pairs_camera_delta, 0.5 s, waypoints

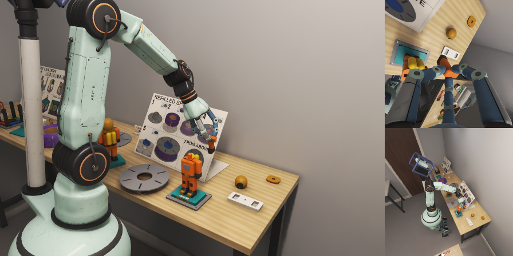R 62 30 1120, 46 85 27, 72 -17 -67, 17, tips 0 -16 146, 14 7 147, -15 8 147. Base. Camera 1550, 1 -92 -39

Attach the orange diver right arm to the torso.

position x=-103 y=+9 z=+13 rotation rx=-5.1 ry=-3.4 rz=+7.9 grip=-15 thumb thumb_x=+0 thumb_y=+5 thumb_z=-2 index index_x=-11 index_y=-3 index_z=-4 middle middle_x=+10 middle_y=-4 middle_z=-4
